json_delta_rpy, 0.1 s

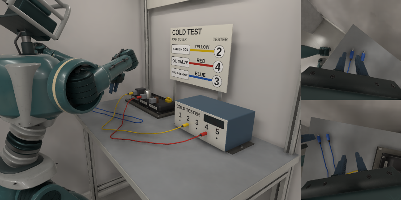R 567 97 101, 2 34 -94, 100 -4 1, 28. L 423 203 63, 1 32 -95, 100 -5 -1, 28. Base. Camera -396 -752 424, 82 49 -29, 51 -86 -1

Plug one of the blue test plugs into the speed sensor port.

{"left": {"position": {"x": 1.3, "y": 0.1, "z": -8.9}}}
